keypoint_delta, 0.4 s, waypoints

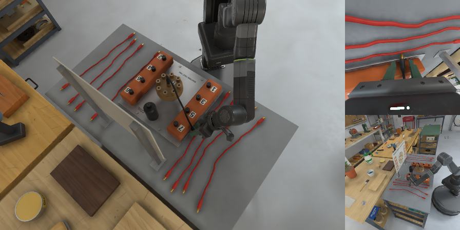R 5 941 364, -59 80 9, -47 -25 -85, 36. Base. Camera 981, -9 90 42, 100 10 0

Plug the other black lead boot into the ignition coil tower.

R500499500483491469516508530
